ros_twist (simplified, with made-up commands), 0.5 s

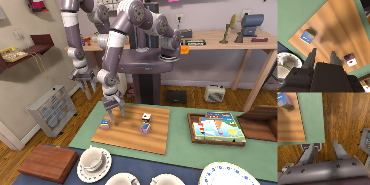R 287 -273 901, 0 0 -100, 10 -99 0, 60. L 431 -55 850, 0 1 -100, -63 78 1, 49. Base. Camera 894 202 1357, -78 -22 -59, -20 98 -9

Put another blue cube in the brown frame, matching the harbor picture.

right_twist: {linear: {x: 0.000, y: -0.001, z: 0.000}, angular: {x: 0.00, y: 0.00, z: 0.00}}
right_gripper: {position: 0.060}
left_twist: {linear: {x: 0.017, y: -0.127, z: -0.022}, angular: {x: 0.00, y: 0.01, z: -0.77}}
left_gripper: {position: 0.049}
cmd_vel: {linear: {x: 0.000, y: 0.000}, angular: {z: 0.000}}
